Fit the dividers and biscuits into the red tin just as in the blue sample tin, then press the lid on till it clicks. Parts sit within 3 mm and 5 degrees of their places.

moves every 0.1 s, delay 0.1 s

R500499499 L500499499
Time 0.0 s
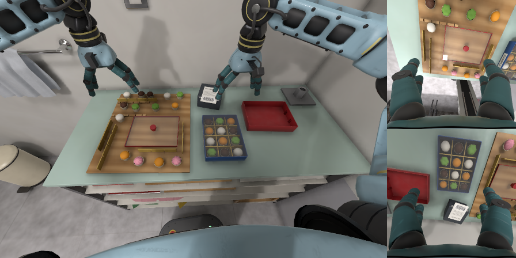C554 R533577346500600500401500485112t519434631i519566631m481566631r481434631e594533300 L434573345500600500599500515112t519566631i519434631m481434631r481566631e399530278 E492554

L500499498
L501497494499501497500
L502493488498503494500
L504487480497505489500
L505479470496508483500
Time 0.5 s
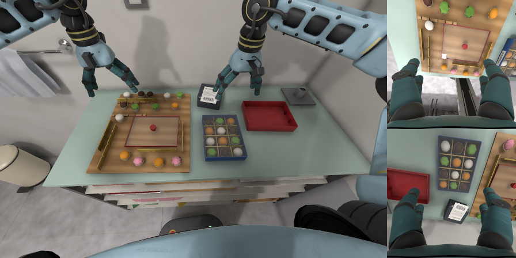C554 R533577347500600500401500485112t519434631i519566631m481566631r481434631e593533300 L435572343504600499599496514112t519566631i519434631m481434631r481566631e397530277 E492554

L506471460495511478500
L506461449495515473500e472504471
L505452438496519469500e469505464
L503442425498523466500e467508457
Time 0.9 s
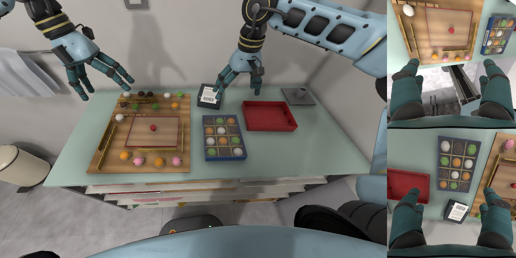C554 R533577347500600500401500485112t519434631i519566631m481566631r481434631e594533300 L438562329528596492596472501112t519566631i519434631m481434631r481566631e390531270 E492554

L499435412501527463500e466512449
L494430397504531462500e467516441
L489430383508534462500e470521433
L485434368512537463500e476524428
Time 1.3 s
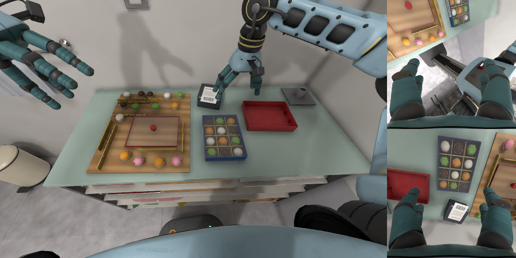C554 R533577347500600500401500485112t519434631i519566631m481566631r481434631e594533301 L438541300560578482573438473112t519566631i519434631m481434631r481566631e379535253 E492554

L485441354516541464500
L488450342520545466500
L495461336525548470500
R501500499 L502474334528551474500
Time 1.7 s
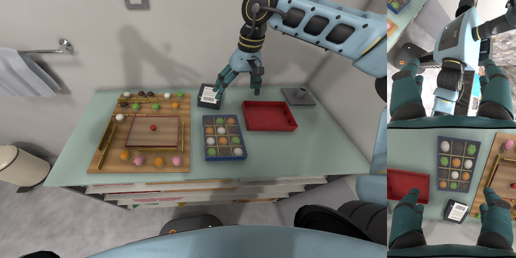C554 R533577347500600500401500485112t519434631i519566631m481566631r481434631e594533301 L435521252575557466524428435112t519566631i519434631m481434631r481566631e372544227 E492554

L508490335530554479500
L512507336530553488500
L517526345526541503500
L520539366520519516500
